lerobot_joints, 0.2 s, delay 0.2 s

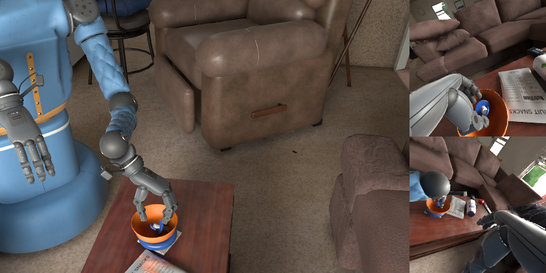R joints 108 26 -83 123 -133 100 -89, 595 -51 265, 0 0 -100, 100 0 0, 96, tips 17 -13 122, 29 106 123, 6 107 125, -18 107 121. L joints 62 6 -33 80 -12 -86 84, 770 160 90, 20 -17 -96, -64 -77 0, 40, tips 17 -17 123, 26 -74 124, 6 -72 124, -14 -68 121. Torso joints 16. Camera 1424 -167 843, -66 49 -57, 59 80 1
{"right_j1.pos": 108.4, "right_j2.pos": 26.0, "right_j3.pos": -82.8, "right_j4.pos": 123.4, "right_j5.pos": -132.5, "right_j6.pos": 99.5, "right_j7.pos": -88.9, "right_grip.pos": 100, "right_thumb_x.pos": 16.8, "right_thumb_y.pos": -12.7, "right_thumb_z.pos": 121.9, "right_index_x.pos": 29.1, "right_index_y.pos": 106.0, "right_index_z.pos": 123.5, "right_middle_x.pos": 5.6, "right_middle_y.pos": 107.0, "right_middle_z.pos": 124.6, "right_ring_x.pos": -18.0, "right_ring_y.pos": 106.8, "right_ring_z.pos": 121.1, "left_j1.pos": 61.7, "left_j2.pos": 6.0, "left_j3.pos": -32.6, "left_j4.pos": 80.2, "left_j5.pos": -11.7, "left_j6.pos": -86.4, "left_j7.pos": 83.5, "left_grip.pos": 41, "left_thumb_x.pos": 17.1, "left_thumb_y.pos": -16.9, "left_thumb_z.pos": 123.3, "left_index_x.pos": 26.0, "left_index_y.pos": -74.0, "left_index_z.pos": 123.9, "left_middle_x.pos": 5.6, "left_middle_y.pos": -72.1, "left_middle_z.pos": 124.2, "left_ring_x.pos": -14.4, "left_ring_y.pos": -67.9, "left_ring_z.pos": 121.4, "t1.pos": 15.5}

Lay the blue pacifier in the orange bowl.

{"right_j1.pos": 108.4, "right_j2.pos": 26.0, "right_j3.pos": -82.9, "right_j4.pos": 123.4, "right_j5.pos": -132.6, "right_j6.pos": 99.5, "right_j7.pos": -88.9, "right_grip.pos": 100, "right_thumb_x.pos": 16.8, "right_thumb_y.pos": -12.7, "right_thumb_z.pos": 121.9, "right_index_x.pos": 29.1, "right_index_y.pos": 105.9, "right_index_z.pos": 123.5, "right_middle_x.pos": 5.6, "right_middle_y.pos": 107.0, "right_middle_z.pos": 124.6, "right_ring_x.pos": -18.0, "right_ring_y.pos": 106.8, "right_ring_z.pos": 121.1, "left_j1.pos": 63.6, "left_j2.pos": 8.7, "left_j3.pos": -31.5, "left_j4.pos": 95.2, "left_j5.pos": -8.7, "left_j6.pos": -101.1, "left_j7.pos": 79.4, "left_grip.pos": 53, "left_thumb_x.pos": 17.1, "left_thumb_y.pos": -12.9, "left_thumb_z.pos": 123.3, "left_index_x.pos": 26.8, "left_index_y.pos": -80.0, "left_index_z.pos": 124.5, "left_middle_x.pos": 5.6, "left_middle_y.pos": -80.4, "left_middle_z.pos": 124.2, "left_ring_x.pos": -15.9, "left_ring_y.pos": -80.5, "left_ring_z.pos": 120.5, "t1.pos": 15.8}
